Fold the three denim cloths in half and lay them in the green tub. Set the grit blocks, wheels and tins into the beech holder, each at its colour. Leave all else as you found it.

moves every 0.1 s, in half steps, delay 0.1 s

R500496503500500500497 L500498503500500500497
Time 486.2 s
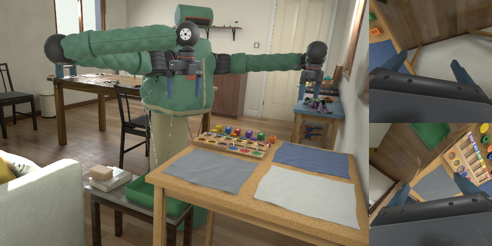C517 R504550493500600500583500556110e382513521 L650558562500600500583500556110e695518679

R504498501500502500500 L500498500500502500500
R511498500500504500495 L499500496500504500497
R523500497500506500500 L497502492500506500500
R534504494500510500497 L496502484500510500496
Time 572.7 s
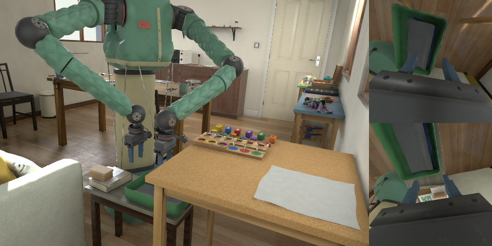C517 R452635540500600500454500411059e357499523 L487635523500600500455500411060e565527608

hold
R500494503499500501520 L501494501500500500520
R499488501 L503488500
R499478499 L501476496
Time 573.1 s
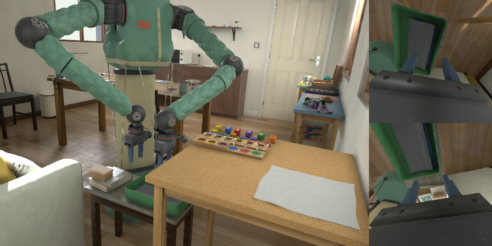C517 R452635540500600500454500411069e357498523 L487635523500600500455500411060e565527608

R497466494 L499466493
R497452492 L496452490
R494440489e484466496 L493440487
R491430486e482458496 L491428486
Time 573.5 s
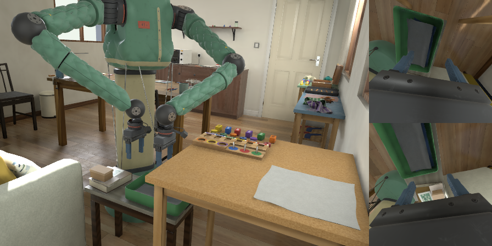C517 R451628538500600500454500411079e354495523 L486628521500600500454500411080e566524607

R491420483e475452497 L493420484
R491414480e472452500 L491414483
R491412480500498500500e473452502 L493412479
R493412476500496500500e475454503 L493410479500496500500
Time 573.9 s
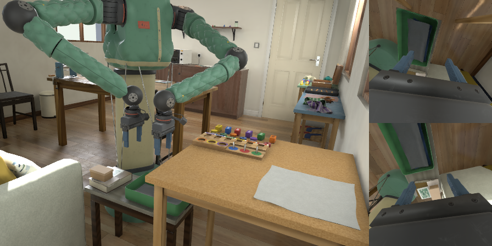C517 R449612534500600500454500411079e348485523 L484612517500600500455500411080e568517604

R494412469500494500500e473456504 L500410477500494500500
R498418462500488500500e484456501 L504418476500490500500
R503424455500484500500e492460500 L511424474500484500500
R507432448500480500500e499464499 L517432474500478500500
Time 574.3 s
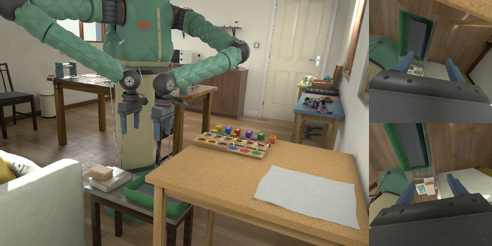C517 R448594527501600500460500408079e341474524 L484595511500600500460500409080e569508601

R510438439500474500500e503468497 L522438472499474501500
R512450433499468501500e516476493 L524452476500470500500
R517464432499466501500e524486490 L527464476500466500500
R521472428500464500500e532488487 L528472477500462500500
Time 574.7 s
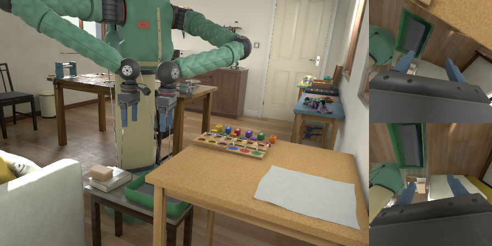C517 R450583513500600500479500402079e340467524 L489583506500600500479500402080e570503599

R522484429500462500500e540498486 L528484480500462500500
R522486426500460500500e544498484 L525486480500460500500
R522492429499460501500 L521492482500460500500
R522492429497462500500 L517494483499462499500
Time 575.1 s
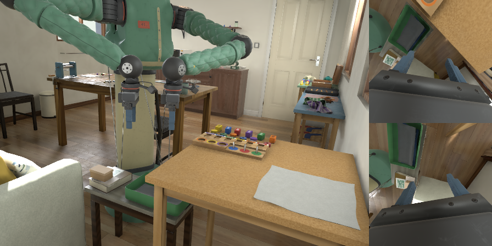C517 R455581498500600501506501400079e345464522 L494580500500600500507500400080e571502599

R524492431499462499500 L513492482499462499500e480504489
R524490428500460500500 L510492482500460500500e477502486
R524490428500460500500 L506490480500460500500
R524492428497460500500 L503492477500460500500
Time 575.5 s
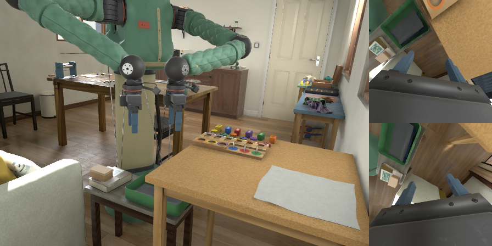C517 R460579482500600501534501406079e352464519 L496580496500600500535500406080e570502598

R522494429497460500500 L498492476500462500500
R525492429500460500500e561516487 L496492473499460499500
R524490428500460500500 L491490472497460500500
R525490429500460500500 L490492470497462500500
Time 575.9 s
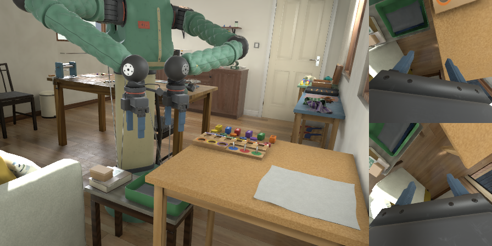C517 R465579467500600501559501419079e360466517 L496578490500600500560500420080e565502596

R521492433497462500500 L489492472500464500500
R519492438497466500500 L487492470500466500500
R518492442497468500500 L484492470500468500500
R517492452500472500500 L487494473500472500500
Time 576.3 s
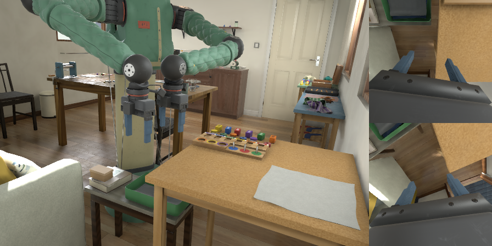C517 R469578452500600501578500438079e370468516 L493578483500600500578500438080e559503592

R514492460500478500500 L487492479500476500500
R511494472499484501500 L490494484499482499500
R506496483497488500500 L493494490497490500500
R504494493 L499496496499494501500
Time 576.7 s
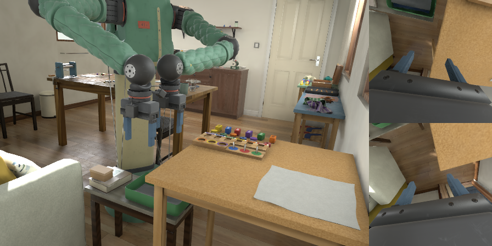C517 R472577444500600501587500450079e377471515 L491577479500600500587500451080e552503589

R501494499500498500500
L500496503500500500500
R500498503 L500496503
hold
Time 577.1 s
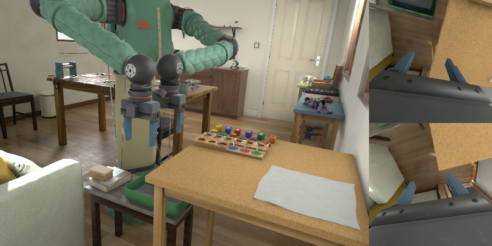C517 R472577443500600501588500452079e378471515 L491577478500600500588500452080e552504589

hold
R500494503
hold
hold
hold
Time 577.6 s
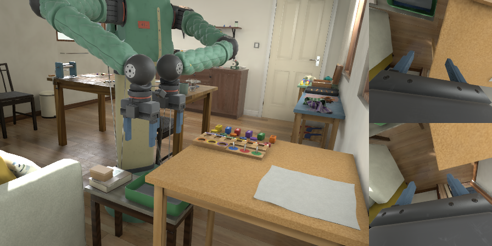C517 R472577443500600501588500452079e378471515 L491577478500600500588500452080e552503589

hold
B501501500
B503502500
R501494504 B504504500
B506505500
